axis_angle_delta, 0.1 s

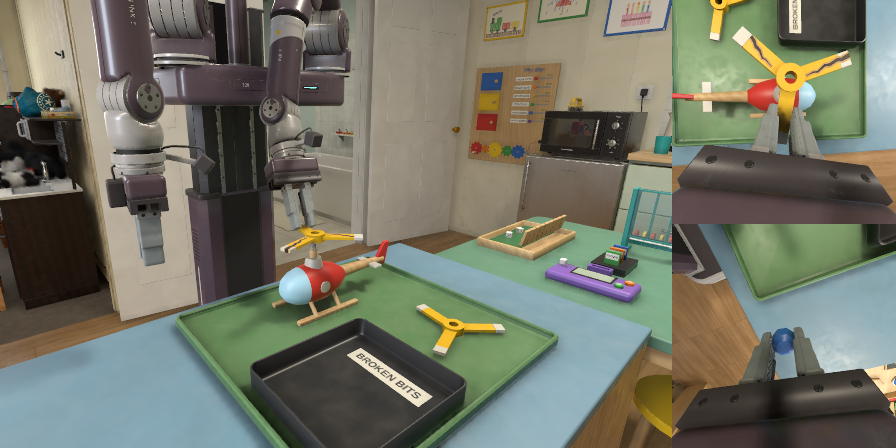R 325 -365 164, 0 0 -100, 99 -15 0, 27. L 343 -96 167, 46 -10 -88, -20 -98 1, 19. Base. Camera 930 -516 380, -73 62 -29, 65 76 1

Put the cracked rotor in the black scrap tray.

right position: 0.0 0.0 0.0; gripper: 0.0
left position: 4.6 -1.6 1.5; rotation: 0.00 0.02 -1.00 1.7; gripper: 0.0
base: 0.0 0.0 0.0
